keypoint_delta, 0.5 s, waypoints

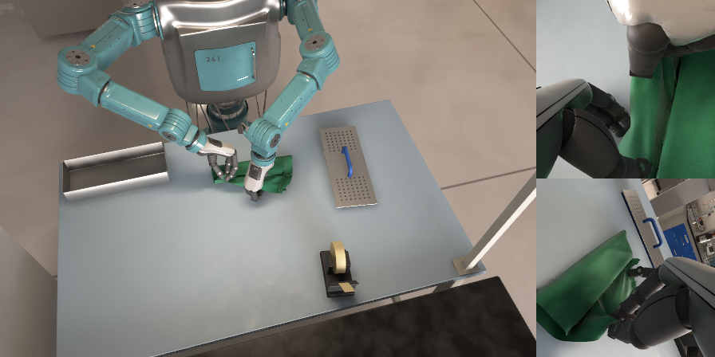R -129 1052 747, 9 94 -32, 97 -1 25, 0, tips 14 37 125, 20 49 125, 5 47 125. L -29 1089 746, 22 88 42, 41 -47 78, 40, tips 15 -20 125, 21 -75 125, 4 -75 125. Base. Camera 1935, -1 82 57, 100 1 0

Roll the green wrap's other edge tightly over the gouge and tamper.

R500500500t502517494i500489495m500497499 L522488513477501511488504497t500500500m501500500
